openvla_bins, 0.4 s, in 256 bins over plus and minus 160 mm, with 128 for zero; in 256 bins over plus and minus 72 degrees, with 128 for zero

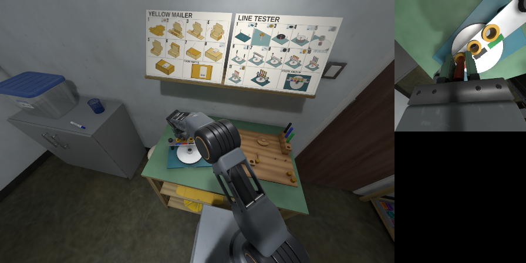R -73 27 828, 15 45 88, 86 38 -34, 23. Base. Camera 773, 0 -67 -74

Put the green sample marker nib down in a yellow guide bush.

136 99 96 128 128 128 81 128 128 128
